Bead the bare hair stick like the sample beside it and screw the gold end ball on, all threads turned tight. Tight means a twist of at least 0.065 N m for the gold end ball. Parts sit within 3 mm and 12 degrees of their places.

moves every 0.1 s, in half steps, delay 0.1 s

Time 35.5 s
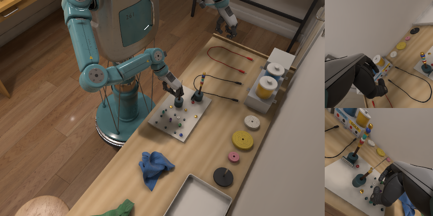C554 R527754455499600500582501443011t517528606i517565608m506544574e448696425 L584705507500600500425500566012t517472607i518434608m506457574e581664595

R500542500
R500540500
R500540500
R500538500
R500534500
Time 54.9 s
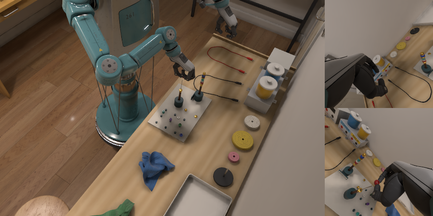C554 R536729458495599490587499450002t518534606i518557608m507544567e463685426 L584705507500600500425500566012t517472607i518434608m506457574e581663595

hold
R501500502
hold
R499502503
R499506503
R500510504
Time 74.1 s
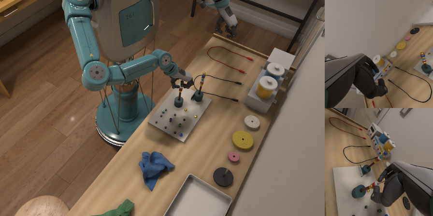C554 R537746459500600495600500504011t518528607i518564608m506544565e451690423 L584705507500600500425500566012t517472607i518434608m506457574e581664595

Rm500500506
Rm500500505
hold
hold
R500480500m500500501e503484494
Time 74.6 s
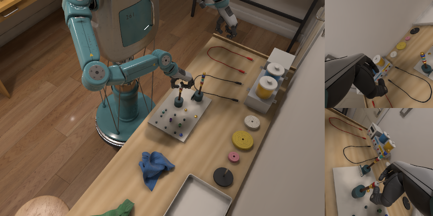C554 R537746459500600495600500504012t518528606i517567608m506543573e451690423 L584705507500600500425500566012t517472607i518434608m506457574e581664595

R500458500
R500436500i500499499
R499426498500502500500
R495448494503510501500
R486482491503520501500
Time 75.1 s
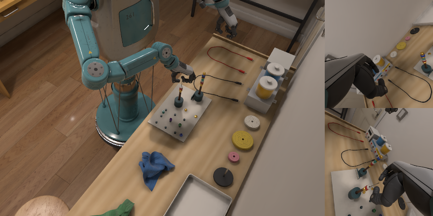C554 R537732459501600495600499502012t518528606i517566608m506543574e451683420 L584705507500600500425500566012t517472607i518434608m506457574e581664595

R482512487504528500500
R481526485504534500500
R479536486506538499500
R478542484505536497500
R468562478502524499500e466526504
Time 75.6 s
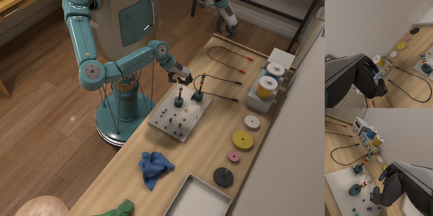C554 R532737456500600499597500474012t518528606i517566607m506543574e447689421 L584705507500600500425500566012t517472607i518434608m506457574e581664595

R457582470500512500500e452522503
R454592468
R452594469
R457594473
R466588477
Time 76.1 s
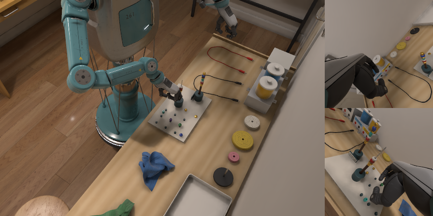C554 R522757449500600500594500466012t518528606i517566607m506543574e436694422 L584705507500600500425500566012t517472607i518434608m506457574e581663595

R479572486
R489552492
R497526499
R500508500
hold
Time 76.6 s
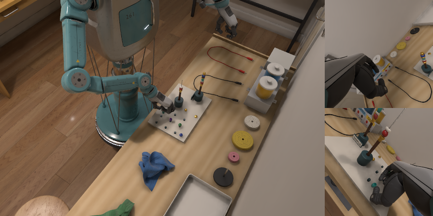C554 R517773445500600500594500466012t518528606i517566607m506543574e431700425 L584705507500600500425500566012t517472607i518434608m506457574e581663595

hold
R502510499e508500498
R504520500
R504522500
R502520499
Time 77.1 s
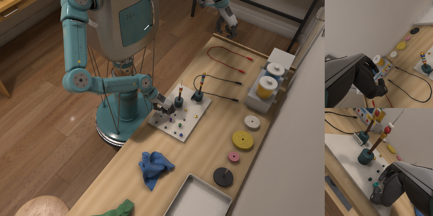C554 R518776445500600500594500466012t518528606i517566607m506543574e432701426 L584705507500600500425500566012t517472607i518434608m506457574e581664595

R500516500
R500512500
hold
hold
hold
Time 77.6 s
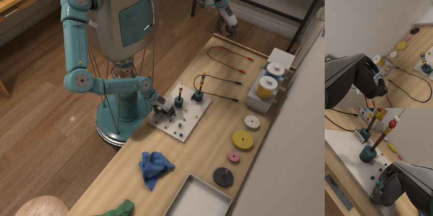C554 R518779445500600500594500466012t518528606i517566607m506543574e433702427 L584705507500600500425500566012t517472607i518434608m506457574e581664595

Rt500505500i501495500
hold
hold
Ri500495500
Rt500501500i500495500
Rt500502500
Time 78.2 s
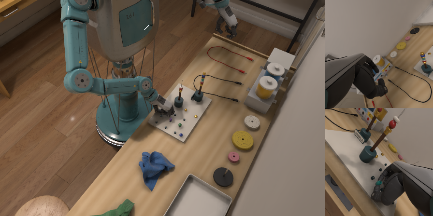C554 R518779445500600500594500466003t518533606i518559608m506543574e433702427 L584705507500600500425500566012t517472607i518434608m506457574e581664595

Rt500503500i501495500
Rt500500499i500499499
Rt500501498i500498498m500500497
hold
Rt501504499i501497499m500500497
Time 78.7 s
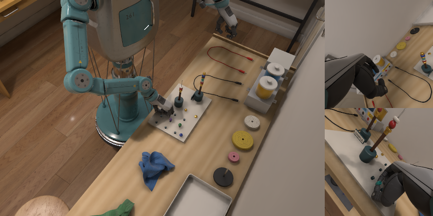C554 R518779445500600500594500466002t518533605i519557607m507543572e433702427 L584705507500600500425500566012t517472607i518434608m506457574e581664595

Rm500500497
Rt500502500m500500497
Ri500497499m500500497
hold
R500490500t500502499m500501498
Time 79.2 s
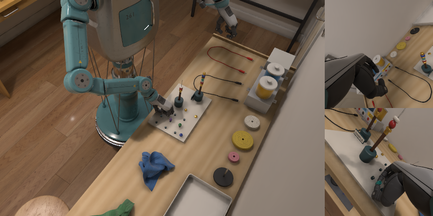C554 R518779445500600500594500466001t518534606i519557608m507544568e433702427 L584705507500600500425500566012t517472607i518434608m506457574e581664595

R500474500
R500452500
R500428500
R503410501
R504402503501500502500e501454472
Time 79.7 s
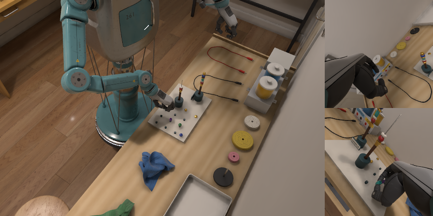C554 R518764445501600500594499466002t518534606i518557608m507544567e431696423 L584705507500600500425500566012t517472607i518434608m506457574e581664595

R511402508e512454476
R521404514e525462483
R535412524e542472489
R546420532
R556430538
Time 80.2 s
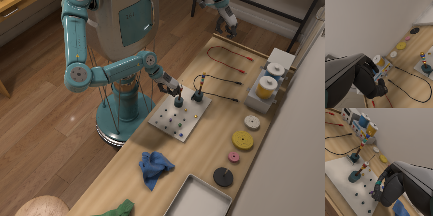C554 R525740450500600500594500466002t518534606i518557608m507544567e439687419 L584705507500600500425500566012t517472607i518434608m506457574e581663595

R560442541500498500500
R553456538
R540470529
R524482517
R510492506
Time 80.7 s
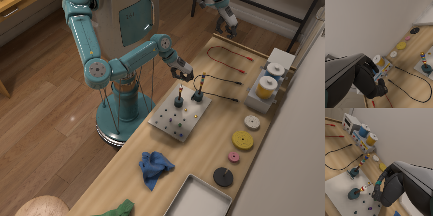C554 R536730458500600500594500467002t518534606i518557608m507545567e453686422 L584705507500600500425500566012t517472607i518434608m506457574e581663595

hold
hold
R499504503
R498506505
R497510504
R497512504
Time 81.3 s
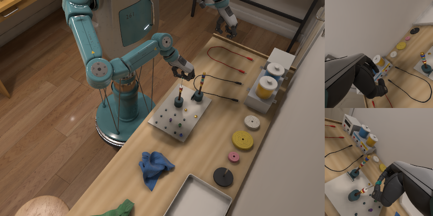C554 R537730459500600500594500467002t518534606i518557608m507545567e455686423 L584705507500600500425500566012t517472607i518434608m506457574e581663595

R498512501
R500510500
R500510500
R500512500
R500518500
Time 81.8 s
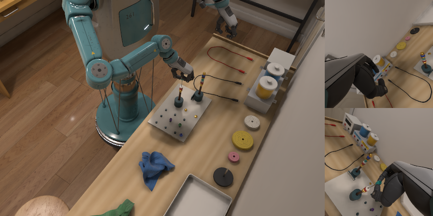C554 R536733459500600500594500467002t518534606i518557608m507544567e454688423 L584705507500600500425500566012t517472607i518434608m506457574e581663595

R500526500e498506501
R498534501
R500538500
R500536500
R500528500
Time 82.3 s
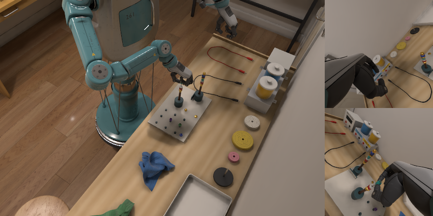C554 R536741459500600500594500467002t518534606i518557608m507545567e453691424 L584705507500600500425500566012t517472607i518434608m506457574e581664595

R500518500t500501500i500499500
R500506500t500499500i500501500
Rt500498500
Rt500497500i500502499
Rt500497501i500503500
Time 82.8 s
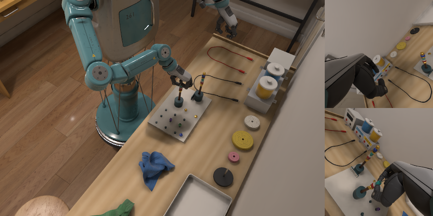C554 R536744459500600500594500467004t518533606i518558608m507544567e453692425 L584705507500600500425500566012t517472607i518434608m506457574e581664595

Rt500495500i499507500m500500501
Rm500499504
Rt499498500m500499505
Rm500500505
Rm500500504
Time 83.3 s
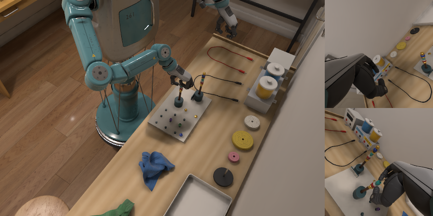C554 R536744459500600500594500467012t517527607i517565608m507543571e453692425 L584705507500600500425500566012t517472607i518434608m506457574e581664595

hold
hold
R500482500
R500462500
R500444500
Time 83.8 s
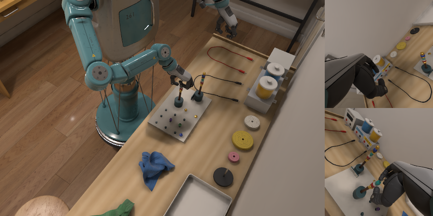C554 R536741459500600500594500467012t517528607i517566608m507543574e453690424 L584705507500600500425500566012t517472607i518434608m506457574e581664595

R504438498e511466487
R514450488500496500500
R528474476500492500500
R547504460500486500500
R561528448502480499500
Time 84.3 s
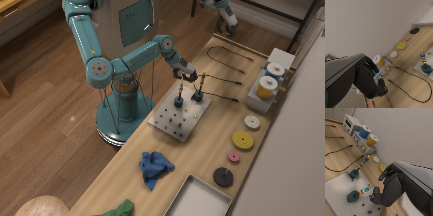C554 R541730456500600500596500471012t517528607i517566608m507543574e456684422 L584705507500600500425500566012t517472607i518434608m506457574e581664595

R564544446501474497500
R559554449500472496500
R547570460498470496500
R534586471498468496500
R522598482500470496500
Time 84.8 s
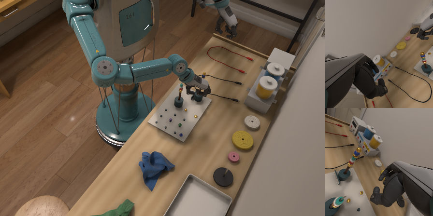C554 R555744444502600500600498495012t517528607i517566608m507544574e461687426 L584705507500600500425500566012t517472607i518434608m506457574e581664595

R511602490500472496500e518528527
R503602496501476497500
R500592500499480498500
R498574501499488498500
R500550500
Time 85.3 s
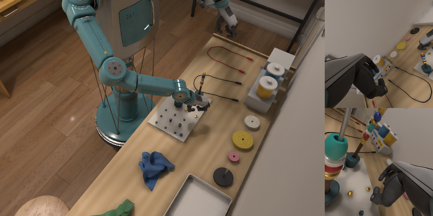C554 R557769442503600501599496517012t517528607i517566608m507544574e466695435 L584705507500600500425500566012t517472607i518434608m506457574e581664595

R500524500
R500508500
hold
hold
R502510499
